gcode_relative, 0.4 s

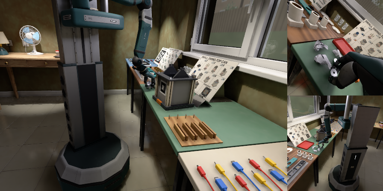R 170 408 727, 0 0 -100, 30 96 0, 17, tips 15 33 123, 25 66 125, 6 64 124. Base. Camera 959 -397 1095, -67 64 -36, 67 74 5

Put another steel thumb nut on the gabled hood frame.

G91 G1 X4.3 Y-3.0 Z66.3 A0.0 B-0.1 C-0.6 S1.9
